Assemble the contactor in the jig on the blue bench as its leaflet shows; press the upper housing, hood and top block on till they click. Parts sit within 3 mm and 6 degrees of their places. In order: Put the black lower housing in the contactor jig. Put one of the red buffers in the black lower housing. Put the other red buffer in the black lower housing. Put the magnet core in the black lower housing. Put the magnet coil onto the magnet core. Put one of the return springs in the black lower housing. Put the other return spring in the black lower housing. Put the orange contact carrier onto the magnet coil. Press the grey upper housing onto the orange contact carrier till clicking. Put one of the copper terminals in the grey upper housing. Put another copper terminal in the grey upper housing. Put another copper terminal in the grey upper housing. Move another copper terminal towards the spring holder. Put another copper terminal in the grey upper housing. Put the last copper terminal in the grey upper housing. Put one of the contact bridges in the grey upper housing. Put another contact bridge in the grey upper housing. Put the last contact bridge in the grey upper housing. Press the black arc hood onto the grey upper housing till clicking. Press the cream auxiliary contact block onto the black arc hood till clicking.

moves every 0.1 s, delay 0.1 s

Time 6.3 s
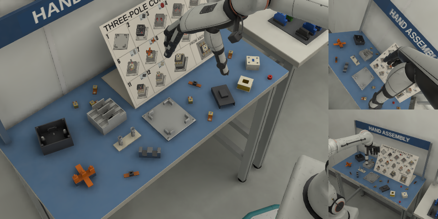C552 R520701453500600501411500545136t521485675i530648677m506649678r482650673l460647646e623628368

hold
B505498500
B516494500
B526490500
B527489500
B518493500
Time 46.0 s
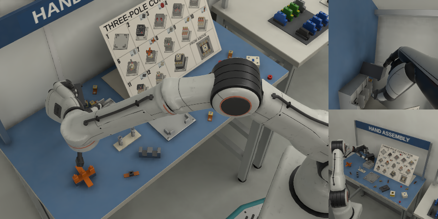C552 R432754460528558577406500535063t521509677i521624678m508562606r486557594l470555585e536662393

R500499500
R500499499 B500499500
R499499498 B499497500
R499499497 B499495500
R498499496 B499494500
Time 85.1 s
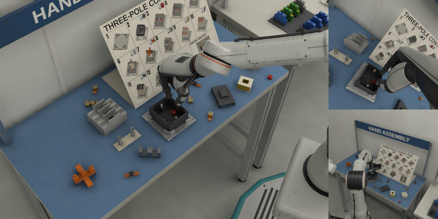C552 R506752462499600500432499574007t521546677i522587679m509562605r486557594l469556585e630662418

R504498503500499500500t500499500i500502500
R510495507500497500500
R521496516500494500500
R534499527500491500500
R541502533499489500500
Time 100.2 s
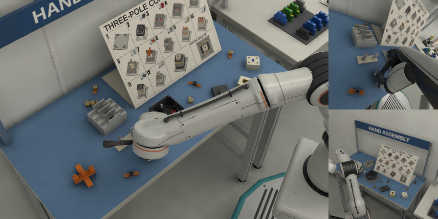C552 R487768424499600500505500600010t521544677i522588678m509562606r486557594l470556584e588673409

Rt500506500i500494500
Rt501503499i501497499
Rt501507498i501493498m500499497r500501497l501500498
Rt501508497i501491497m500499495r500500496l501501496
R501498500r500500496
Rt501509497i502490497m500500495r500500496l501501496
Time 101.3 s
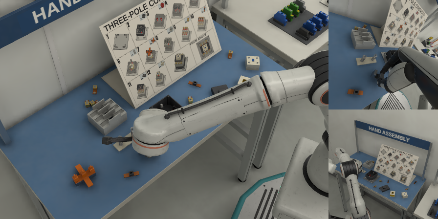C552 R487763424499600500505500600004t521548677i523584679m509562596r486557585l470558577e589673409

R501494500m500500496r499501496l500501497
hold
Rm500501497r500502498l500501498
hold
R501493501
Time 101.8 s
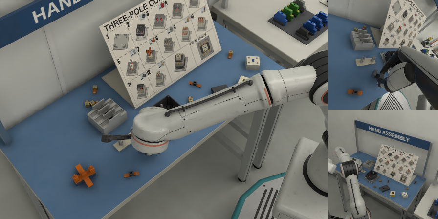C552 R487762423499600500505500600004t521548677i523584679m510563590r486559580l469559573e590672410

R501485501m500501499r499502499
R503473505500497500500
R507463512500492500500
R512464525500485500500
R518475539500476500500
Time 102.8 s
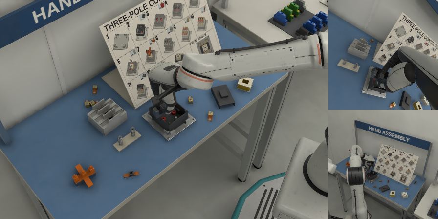C552 R499747452501600499445501583005t521548677i523584679m510564589r485561579l469560572e620662418

R508521516501491502500
R502524504
R501522500
R501514500
hold
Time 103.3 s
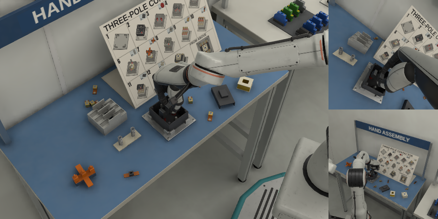C552 R502758458500600500434500575005t521548677i523584679m510564589r485561579l469560572e625662419

hold
hold
R501499500
R501500500
R501501501
R502501501
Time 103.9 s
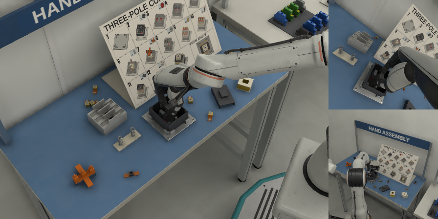C552 R502759458500600500434500575005t521548677i523584679m510564589r485561579l469560572e624662419

R501501501
hold
R499499500
R500499499
hold
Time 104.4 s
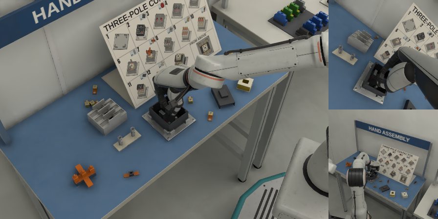C552 R502760458500600500434500575005t521548677i523584679m510564589r485561579l469560572e624662419

R502499499
R502499500
R502500500
R502500501t502509498
R501499501
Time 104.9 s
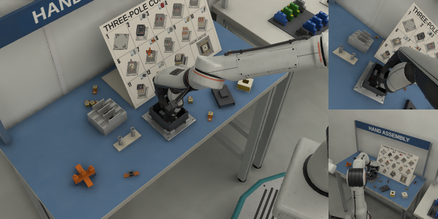C552 R502760458500600500434500575005t521548677i523584679m510564589r485561579l469560572e624662419

R500500501
R500500500
R501502500
R501503500
R501502500
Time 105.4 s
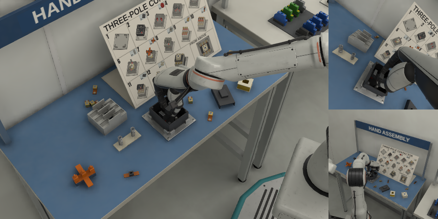C552 R502761458500600500434500575005t522548677i523584679m510564589r485561579l469560572e624662419

hold
hold
R501499500t501507498i500493498
Rt500502499i500498499
Rt500499500i500501500
Rt500499500i500501500
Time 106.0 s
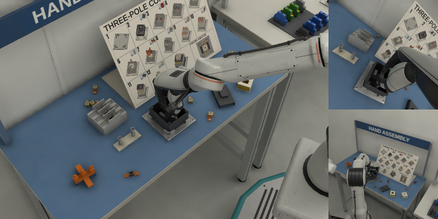C552 R502762458500600500434500575006t522547677i522584679m510564589r485561579l469560572e623662419

Rt500498500i500502500
Rt500497500i500502500
Rt500496500i500503500
Rt501495500i500504500
Rt500494501
Ri499504500
R501499500t500493501r501500500l499500500
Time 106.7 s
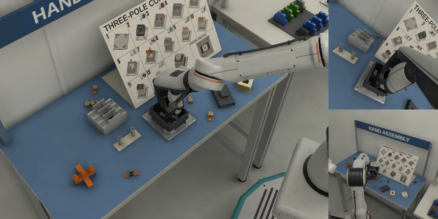C552 R502762458500600500434500575008t522546676i523587678m510564589r485561579l469560572e623662419

R501495500t500493501i499505501
R501489500t500492501
R501482500t500497501i499502501m499498516r500496514l502496513
R501478500t500507499i500494499m499498515l503496512
R500480500t501516496i502487496m499499509r499498507l502498506
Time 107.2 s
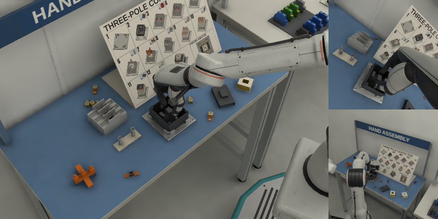C552 R502756458499600500434499575015t522540677i522591679m509561597r487558586l469556579e625662419

R500486500t500503500i500498500m500500503r499500503l501500503
R501493500i499503501m500500503r500500502
Rr500500503
hold
hold
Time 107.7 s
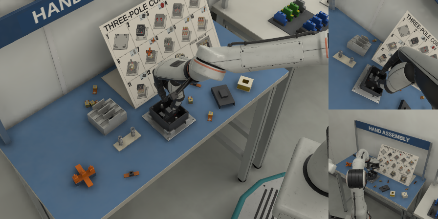C552 R502752458500600500434500575008t522545677i522588678m509561605r486557593l470555585e626662418

R504497503500505500500t500498500i500501500
R510495506500511500500t500493500i500507500
R517496509500519500500t500487500i500512500
R523498512500525500500t500484500i500517500
R526500514500529500500t500487500i499513500
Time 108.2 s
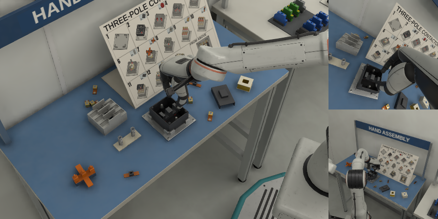C552 R509750462499600500457500590026t522533677i522599678m509562606r486557594l470556585e628662418

R527501515500531499500
R527502515501532499500
R527502515501531498500
R527503514500530498500
R528503515500531498500
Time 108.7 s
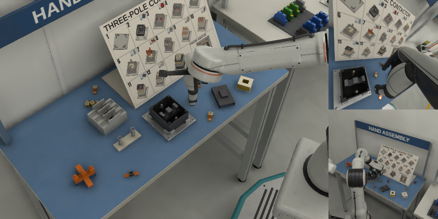C552 R521751469498600500507500600037t521526677i521607678m509562606r486557594l470556585e625662419

R528503515500531498500
R527503515500531498500
R527503515500532498500
R527502515500531499500
R528503515500531499500
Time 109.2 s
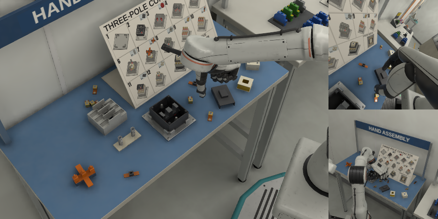C552 R537753478498600500566501575037t521526677i521607678m509562606r486557594l470556585e617663422

R528503515500531498500
R527503515499531498500
R527502515499531499500
R528503515500531499500
R528503514500531499500
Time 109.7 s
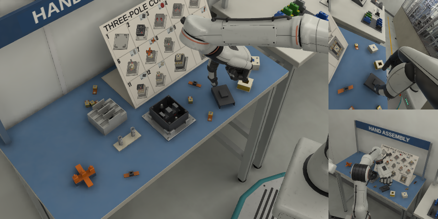C552 R551754485498600500595502532037t521526677i521607678m509562606r486557594l470556585e613664426

R528503514500532499500
R528504515499531499500
R527507515499530499500
R525509513500528499500
R517511508500519499500
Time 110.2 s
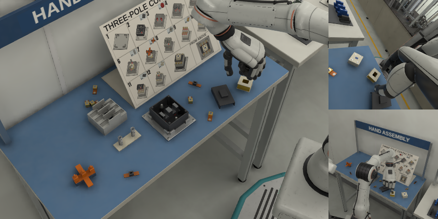C552 R565757493499600501597501475037t521526677i521607678m509562606r486557594l470556585e611665433

R509512504500509499500
R504508501500503499500
R501502500500501500500
hold
hold
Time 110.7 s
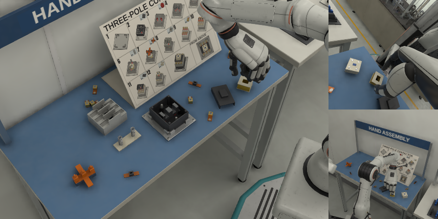C552 R569761495500600501592500461037t521526677i521607678m509562606r486557594l470556585e610666437

R501503500
R501508499
R501511499
R500510499
R500509499
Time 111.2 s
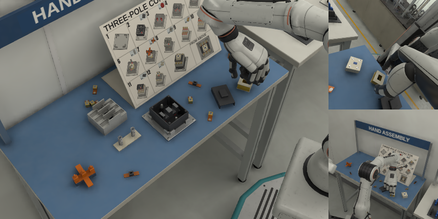C552 R569765495500600501592500461037t521526677i521607678m509562606r486557594l470556585e609667437

R501507500
R501504500
hold
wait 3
Rt500506500i500496500
Rt500508500i500494500
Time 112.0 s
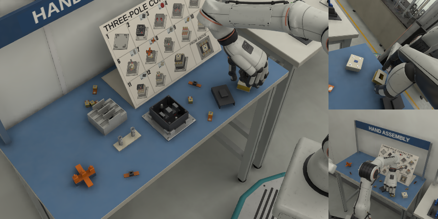C552 R569768494500600501592500461037t521526677i521607678m509562606r486557594l470556585e608667438

Ri500494500
Rt500506500i500494500
Rt500505500i500494500
Rt500500499i500494500
Rt500502499i500497499
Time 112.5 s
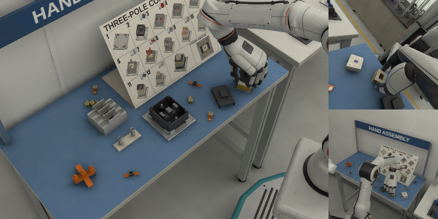C552 R569768494500600501592500461025t521535677i522600679m509562606r486557594l470556585e608667438

Rt500506498i500494498m500500497r500500497l500500497
Ri500496499m500499495r500500496l501500496
R501498500r500500496
R501496500m500500495r500500496l501501496
R501492500i501495499m500500495r500500496
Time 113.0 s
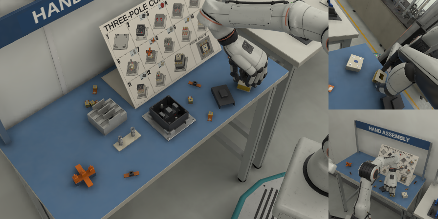C552 R569767495500600500592500461023t521535676i521599678m509561601r486557590l470556581e608667438

R500488500t501505500r500501496l500501497
R500487500m500501497l500501497
R501487499
R501492499t500505499m500502498r499502498
hold
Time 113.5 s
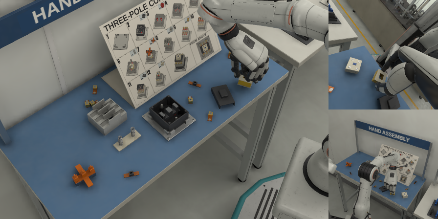C552 R569762494500600501592501461024t522535677i522598678m509562595r486558585l470557576e610666437

hold
hold
R500490499500498500500
R497481498500495500500
R488478493500486500500
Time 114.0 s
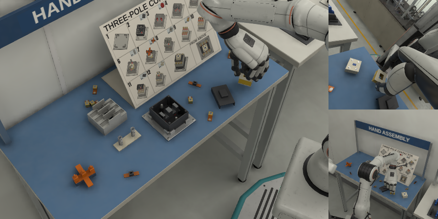C552 R568759494500600500593500463025t521535677i522598678m509563594r486559584l470558576e610666436

R479482488500475500500
R474487485500469500500
R472491484500468500500
R473495484500468500500
R474496485500468500500
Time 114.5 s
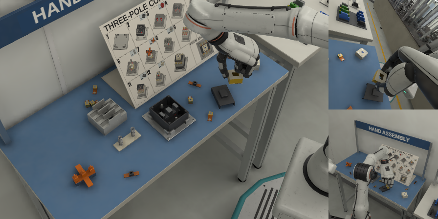C552 R556751487500600500599500513025t521535677i522598678m509563594r486559584l470558576e611665430

R474496485501468501500
R473496485500468501500
R473496485500469501500
R473497485500469501500
R474497485500468502500
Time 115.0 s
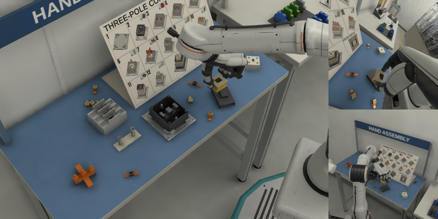C552 R541750479501600500574499567025t521535677i522598678m509563594r486559584l470558576e614663423

R474496485500468502500
R474496485500468502500
R474496485499468501500
R474496485499468501500
R473496485499468502500
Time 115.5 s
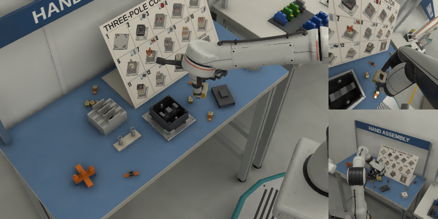C552 R526749471502600500522499598025t521535677i522598678m509563594r486559584l470558576e621662419

R473496486500468503500
R474496486500468502500
R474496485499468502500
R474497486499469502500
R474499487499469502500
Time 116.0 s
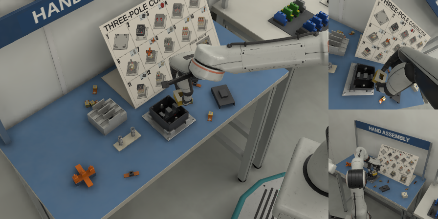C552 R511747462502600501462500592025t521535677i522598678m509563594r486559584l470558576e627662418

R476503487498471503500
R486509492499482503500
R496513499499494503500
R501510501
hold
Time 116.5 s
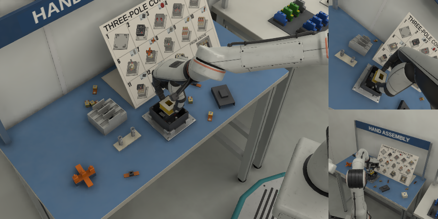C552 R502752458501600501432500574025t521535677i522598678m509563594r486559584l470558576e626662418

hold
hold
R500501501
R500502502500501500500
R501503502
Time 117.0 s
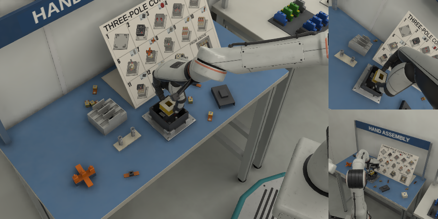C552 R502753458499600500433500574025t521535677i522598678m509563594r486559584l470558576e627662418

R502502501
R501501501
hold
R499499500
R500500499
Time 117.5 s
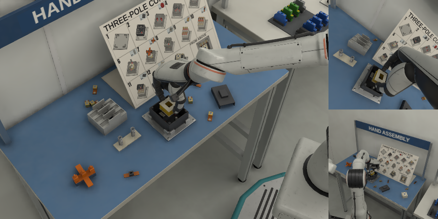C552 R502754458500600500433500575025t521535677i522598678m509563594r486559584l469558576e626662419

R501500499
R502500499
hold
R502499501
hold
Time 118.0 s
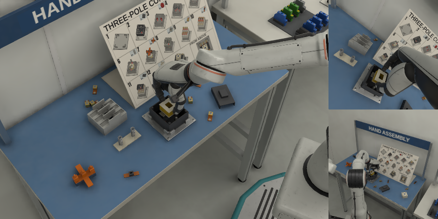C552 R502754458500600500433500575025t521535677i522598678m509563594r486559584l470558576e626662419

R501500501t502505499i500495499
hold
R500500500
R500503500
R500506500
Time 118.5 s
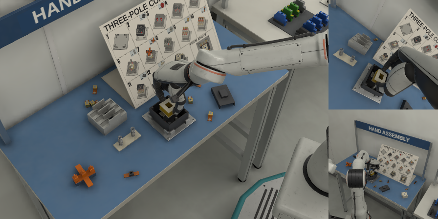C552 R502755458499600500433500575025t523535677i521598678m509563594r486559584l470558576e626662419

R501507500
R501506500t499505499
R501503500
hold
R501499500
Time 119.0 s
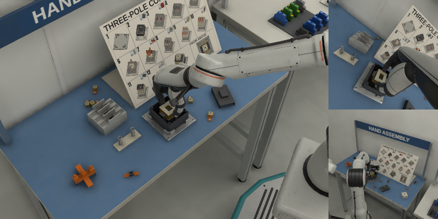C552 R502758458500600500433500575024t522535677i521598678m509563594r486559584l470558576e625662419

hold
Rt500504499i500496499
Rt500501500i500499500
Rt500499500i500501500l500500501
Rt500499500i500501500l500500501
Rt500498500i500502500l501500500
Rt500498500i500503500l501500500
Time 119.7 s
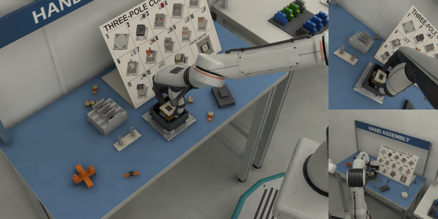C552 R502758458500600500433500575027t522533677i521600678m509563594r485559584l469558577e625662419

Rt500497500i500503500
Rm500499504r500500503l500499502
Rt500498500m500499507r501497505l500500504
Rm500499508r501497505
R501499500m500499505r500498505l500500504
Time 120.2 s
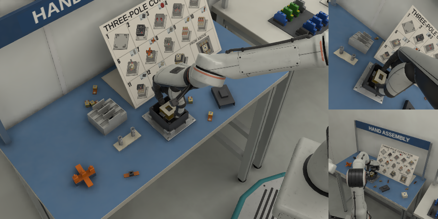C552 R502758458500600500433500575031t521530677i521603678m509562599r486557588l469557579e625662419

R501494500m500500503
R501488500m500500503r500500503
R501486500r500501502l501499501
R501488501r500501502l501499501
Rl501499501
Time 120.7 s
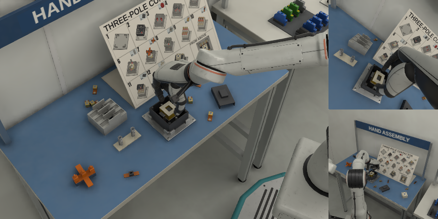C552 R502754458499600500433500575031t521530677i521603678m509561605r486557592l469556583e626662419

R501497500l501499501
hold
Rl500500501
R500499500t500503500i500496500
R494496497t500508500i500491500
R485493492t500512500i500487500
R470494484500499500500t500511500i501488500
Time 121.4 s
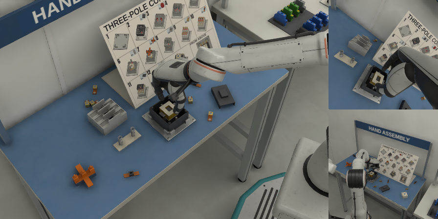C552 R501752457499600500433500575026t522533677i521600678m509561605r486557594l469556585e626662419

R458496477500498500500t500504500i500494500
R452500473500498500500t500503500i500496500
R455503474500498501500t500499500
R471509483t500506499i501491498m500500499r500500499l501500499
R486512492t500502500i500499500m499500500r500500501l501500500
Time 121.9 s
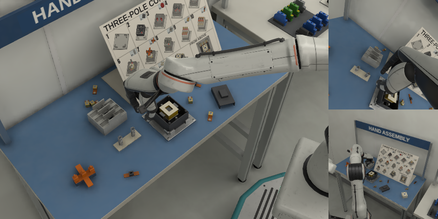C552 R478752444500600501431500573011t522543677i522588678m509561605r486557594l469556585e604666419

R497508498t500502500i500501500
Rr500500501
hold
hold
R498504498
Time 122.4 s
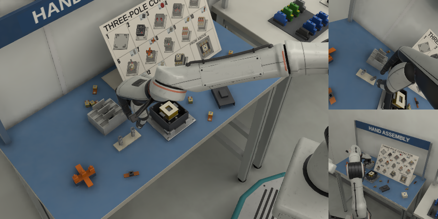C552 R476755443499600500431499573008t522545677i522586678m508562605r486557594l470556585e603666419

R495510496
R495513496
R498512498
R500512499500499500500
R501511499
